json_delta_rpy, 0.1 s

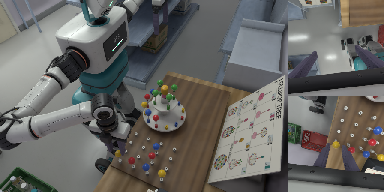R 325 -393 120, 0 1 -100, 100 9 0, 39. L 250 299 259, 0 0 -100, 0 -100 0, 128. Base. Camera 612 -690 823, -31 61 -73, 92 40 -6

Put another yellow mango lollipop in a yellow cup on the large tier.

{"right": {"position": {"x": 0.2, "y": 1.2, "z": -5.3}}}
